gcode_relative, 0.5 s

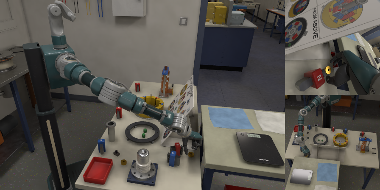R 505 -659 842, 2 -16 -99, 97 22 -2, 45, tips 15 17 125, 24 77 126, 6 77 126, -10 41 66, -22 39 59. Base. Camera -124 -1311 1601, 42 78 -46, 88 -47 0

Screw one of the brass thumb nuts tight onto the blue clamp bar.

G91 G1 X0.9 Y-0.3 Z-19.3 A0.2 B-0.4 C0.0 S27.3
M100 (thumb) 0.2 6.6 0.1
M100 (index) 0.0 -10.6 0.1
M100 (middle) 0.0 -9.5 0.0
